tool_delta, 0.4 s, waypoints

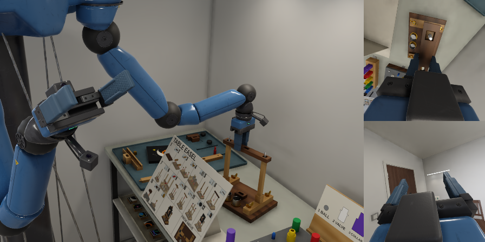R -114 178 519, 62 -59 -51, -64 0 -77, 94. L 260 693 1367, 0 100 0, 74 0 68, 29. Base. Camera 943, 1 40 92, 100 -3 0

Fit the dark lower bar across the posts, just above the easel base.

R500500500 L500500601500500500471 B500500500
